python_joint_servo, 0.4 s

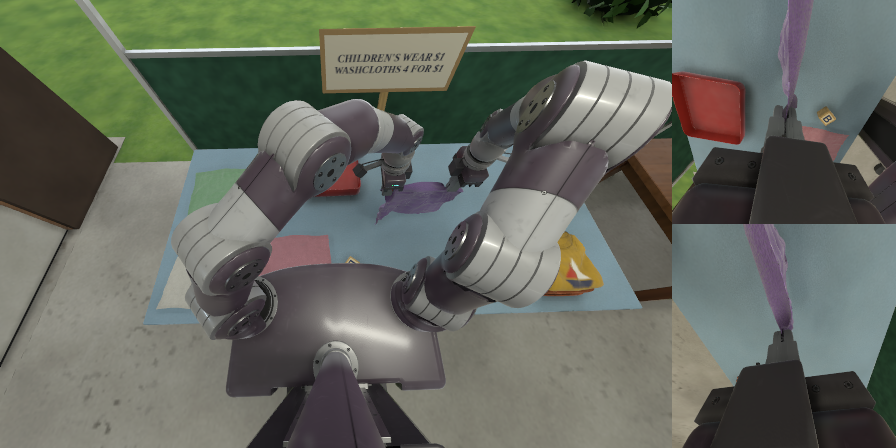R joints 29 7 32 100 1 39 -120, 379 -360 267, 5 -1 -100, 100 0 5, 2. L joints -49 25 28 74 -1 48 -41, 374 -164 266, 7 -6 -100, -100 0 -7, 6. Torso joints 747. Base. Camera 1 -3 841, 42 -1 -91, -3 -100 0
right.servo_j([0.499, 0.119, 0.561, 1.738, 0.024, 0.674, -2.089])
right.gripper.move(0.002)
left.servo_j([-0.848, 0.431, 0.496, 1.285, -0.015, 0.837, -0.716])
left.gripper.move(0.006)
torso.move(0.747)
base.move(0.000, 0.000, 0.000)

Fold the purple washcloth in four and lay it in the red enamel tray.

right.servo_j([0.597, 0.050, 0.614, 1.855, 0.003, 0.608, -2.170])
right.gripper.move(0.000)
left.servo_j([-0.948, 0.394, 0.539, 1.356, -0.006, 0.798, -0.622])
left.gripper.move(0.000)
